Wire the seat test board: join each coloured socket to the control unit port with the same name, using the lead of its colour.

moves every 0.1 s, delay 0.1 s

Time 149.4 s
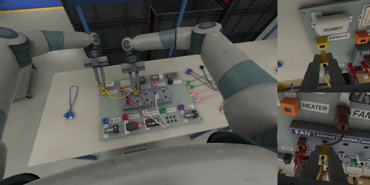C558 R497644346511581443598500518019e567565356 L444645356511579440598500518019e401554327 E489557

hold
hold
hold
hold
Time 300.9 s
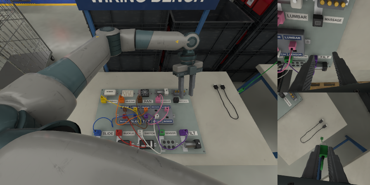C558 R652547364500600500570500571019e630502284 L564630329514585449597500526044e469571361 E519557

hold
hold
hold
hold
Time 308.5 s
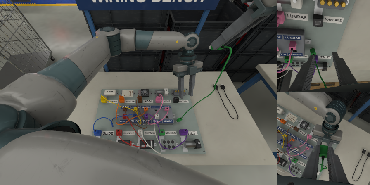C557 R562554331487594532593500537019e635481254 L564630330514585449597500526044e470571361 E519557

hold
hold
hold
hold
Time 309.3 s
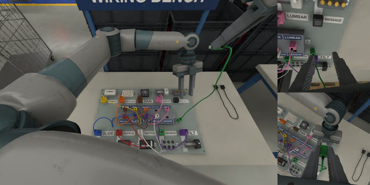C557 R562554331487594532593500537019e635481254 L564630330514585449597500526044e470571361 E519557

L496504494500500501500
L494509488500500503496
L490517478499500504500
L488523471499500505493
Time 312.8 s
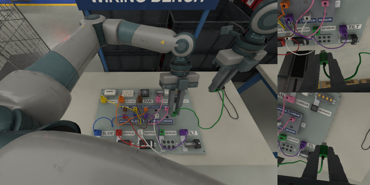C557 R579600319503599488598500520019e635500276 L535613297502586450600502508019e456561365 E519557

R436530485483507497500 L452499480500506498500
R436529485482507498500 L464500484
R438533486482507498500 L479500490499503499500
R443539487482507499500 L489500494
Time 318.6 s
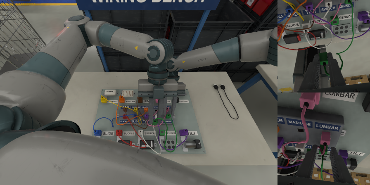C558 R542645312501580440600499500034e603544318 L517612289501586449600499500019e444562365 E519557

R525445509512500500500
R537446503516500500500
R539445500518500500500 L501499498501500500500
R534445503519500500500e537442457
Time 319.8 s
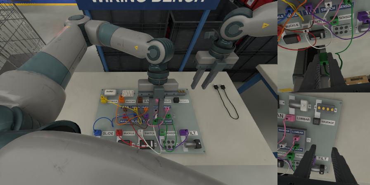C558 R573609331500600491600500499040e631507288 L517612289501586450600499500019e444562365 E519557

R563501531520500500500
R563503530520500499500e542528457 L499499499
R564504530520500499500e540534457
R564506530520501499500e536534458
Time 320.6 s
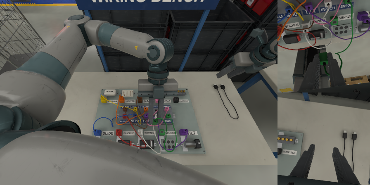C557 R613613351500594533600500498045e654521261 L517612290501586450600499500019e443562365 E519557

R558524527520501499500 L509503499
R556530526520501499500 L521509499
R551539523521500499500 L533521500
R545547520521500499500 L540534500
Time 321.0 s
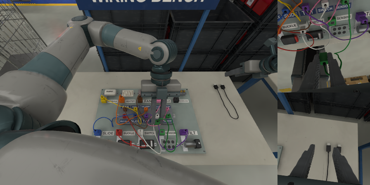C557 R632621360501585552600500498045e661534250 L521614290501586450600499500019e446563365 E519557

R536554516520500500500 L534548500
R528557513520500500500 L522558499
R520555510518500500500 L510560499
R515552507517500500500 L503558500
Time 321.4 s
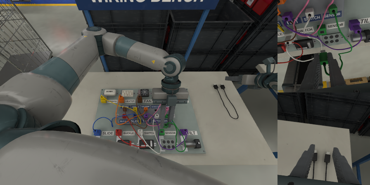C557 R644637366501572569600500498045e663549245 L531629290500586449600499500019e455572363 E519557

R511543504513500500500 L501548500
R508535503 L500538500
R505523502505500500500 L500524499
L499513499
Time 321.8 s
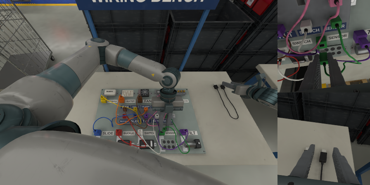C557 R648650367501563578600500498045e662566241 L532642290501586449600499500019e455582361 E519557

hold
hold
hold
hold
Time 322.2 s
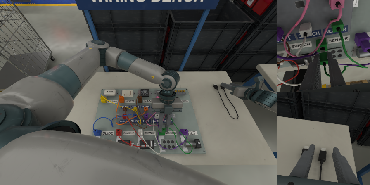C557 R649653368501561579600500498045e662570241 L532646290501586450600499500019e455584360 E519557

hold
hold
R497498500 L498499500
hold
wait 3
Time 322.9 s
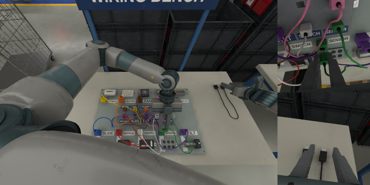C557 R649653368501561579600500498045e662570241 L532646290501586450600499500019e454584360 E519557

L498502500
L498505500
L498508499499500500500
L498509499
L499508499
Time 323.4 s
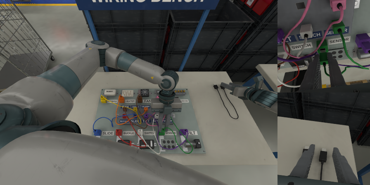C557 R649653368501561579600500498045e662570241 L532647290501586450600499500019e454585360 E519557

L499507500
hold
hold
L499502499501500500500
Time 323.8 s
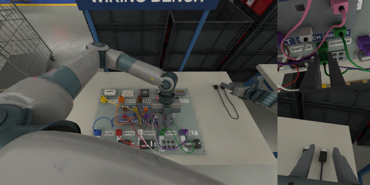C557 R649653368501561579600500498045e662570241 L532649290501586449600499500019e454586359 E519557

hold
hold
hold
L498505499
L498508499
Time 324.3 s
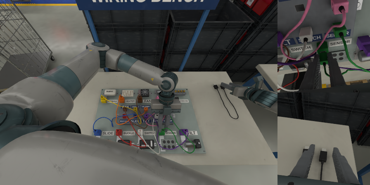C557 R649653368501561579600500498045e662570241 L532649290501586449600499500019e454586359 E519557

L498511499
L498513499
L498511499
L498509499
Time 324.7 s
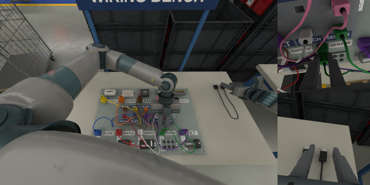C557 R649653368501561579600500498045e662571241 L532651290501586449600499500019e454587359 E519557

R499499500 L499504499
L499499499
L499498499
hold
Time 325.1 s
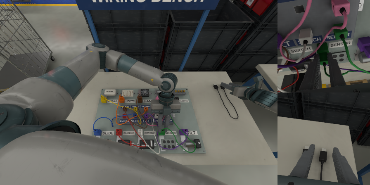C557 R649653368501561579600500498045e662570241 L532651290501586449600499500019e454587359 E519557

hold
hold
L498497499500500500514
hold
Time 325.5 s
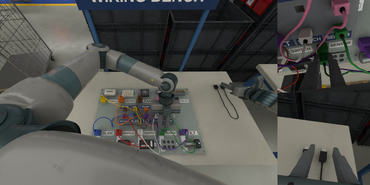C557 R649653368501561579600500498045e662570241 L532651290501586450600499500019e454587359 E519557

hold
hold
R499503500500501500489 L499493502
R500512500500502500500e496516501 L499482507
R501518500e494524501 L499465511
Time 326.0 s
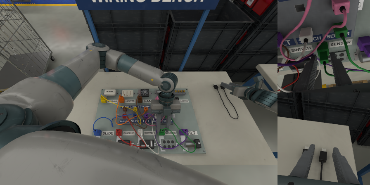C557 R649653368501561579600500498043e662571241 L531650290501586449600499500033e454587359 E519557

R501520499e494524499 L499447513
R500516499e494522502 L499437511
R499511499 L498435508
L498447503
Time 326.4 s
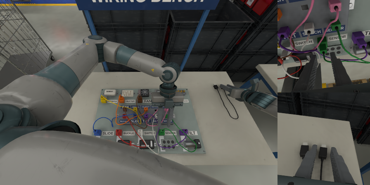C557 R649659368503561579600501496034e660577241 L532636294501586450600499501033e453578362 E519557

L498467501
R499500500
hold
R499499500500500499466
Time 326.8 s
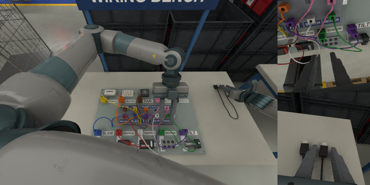C557 R649661368503561579600501496034e660579241 L531623295501586450600499500033e454570364 E519557

R499499499
L499499499
hold
hold
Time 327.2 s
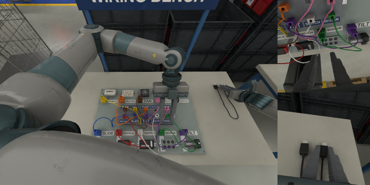C557 R649661368503561579600500496019e659580241 L532623295501586449600499500033e454570364 E519557

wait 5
R497488500498500500500e502490503
R494475501495498500500e504480507
R490456504491497500500e506466512
R485441505488495500500e507452516
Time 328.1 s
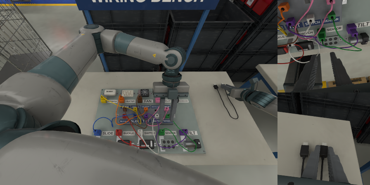C557 R649657368503563577600500497019e660578241 L531623295501586449600499500033e454570364 E519557

R483432505485494500500e505448520
R481428505484493500500e503448520
R481427505484492500500e500450522
R480426505484492500500
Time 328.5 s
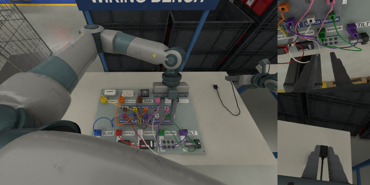C557 R645637371499574567600499502019e662563245 L531623295501586449600499500033e454570364 E519557

R480425505484493500500
R481425505484493499500
R481425505484493498500
R481425505484493498500
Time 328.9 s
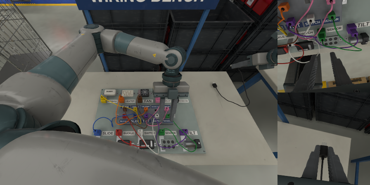C557 R639614373494584553599500510019e661549252 L532623295501586449600499500033e454569364 E519557

R481425505485493498500e480456541
R482426505485493498500
R482426505485494497500
R482427505485494497500
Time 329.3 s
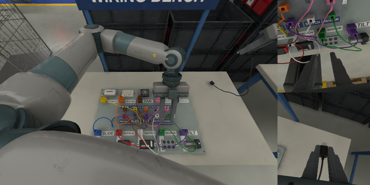C557 R634591374493592538598500518019e656536263 L532623295501586449600499500033e454569364 E519557

R481434504485494496500
R482444504485493496500
R484454503485493496500e458464545
R487460503485494495500
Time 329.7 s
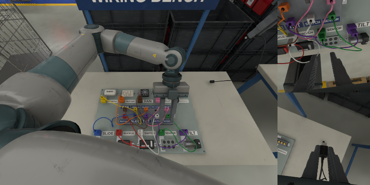C557 R629572376494597522597500525019e646523276 L532623295501586449600499500033e454570364 E519557

R490463501485494495500
R492464499486494495500
R492462497489494496500
R491458495492494497500
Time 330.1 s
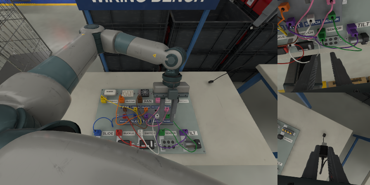C558 R627560377497600506595501531019e633513288 L532623295501586449600499500033e454569364 E519557

R489454492495494498500
R486450490
R483448487499497499500
R480449485e479470498
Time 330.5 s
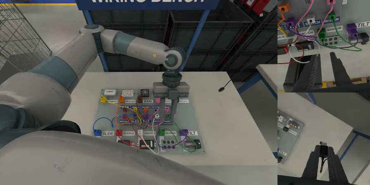C558 R624546375499600500593501537019e624506293 L532623295501586449600499500033e454569363 E519557

R475461482e488472491
R472475479e496475485
R467488475
R464495472
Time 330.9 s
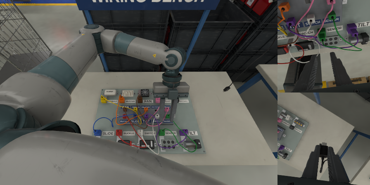C558 R616534370500600500593500538019e621497290 L532623295501586449600499500033e454569364 E519557

R459498469
R455499467
R451499464
R447499461
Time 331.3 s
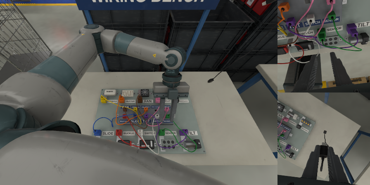C558 R604534361500600501593499538019e625493283 L532623295501586449600499500033e454569364 E519557

R446499460e503489486
R446499460
R449499462
R451499465
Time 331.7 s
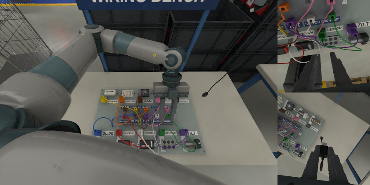C557 R588534349501600501593499538019e627489277 L532623295501586449600499500033e454569364 E519557

R456499468
R459499471
R464499474
R468500476e493491498 L500497500500500500503
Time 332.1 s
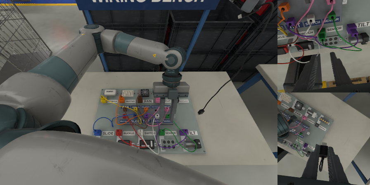C557 R574534339500600500593500538019e626486275 L532623295501586449600499500033e454570364 E519557

R473504479 L503489503500499500500
R477511482 L508478509500497500503
R481523486 L516465519500495500500
R486534489 L524458531500493500500
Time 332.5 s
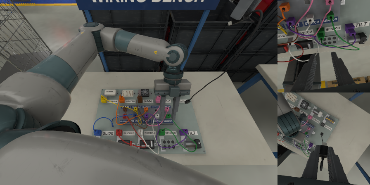C557 R566536333500600500593500538019e625483274 L533619297502586449600499502038e455568364 E519557

R490541493 L532464543499492500500
R494542495 L537477553499492500505
R496539497e507515508 L541492558499492500500
R498535498e506513507 L543503558499491500500
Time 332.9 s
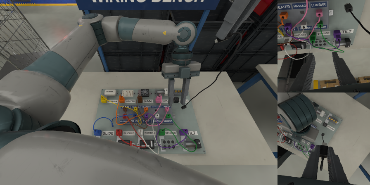C557 R563549331500600500593500538019e626487276 L543609310506586449599500510043e457561365 E519557

R498529498 L546517547499491500500
R499523498 L546530535500491500500
R499514498 L538542523500492500500
R499507498 L528548517501493500503
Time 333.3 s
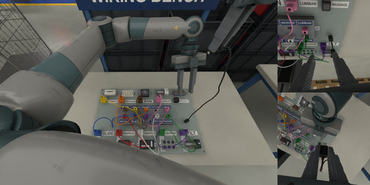C558 R562558331500600500593500538019e628490277 L558615325510585448598501519043e465562363 E519557

L517545512501494499500
L510537508501495499500
L504523505
hold
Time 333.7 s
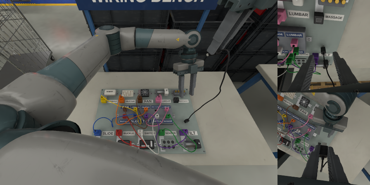C558 R562559331500600500593500538019e628491277 L564628329513585448597500525046e470569361 E519557

hold
hold
L499499499500500500500
L499499499
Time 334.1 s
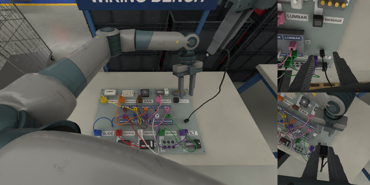C557 R562559331500600500593500538019e629491277 L564630330514585449597500526046e470571361 E519557

hold
hold
L500504493
L501509486
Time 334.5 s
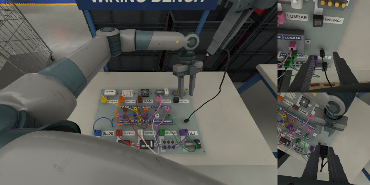C557 R562559331500600500593500538019e629491277 L564630330514585449597500526046e470571361 E519557

L502517476
L503522468
L503527464501500501500
L503529462
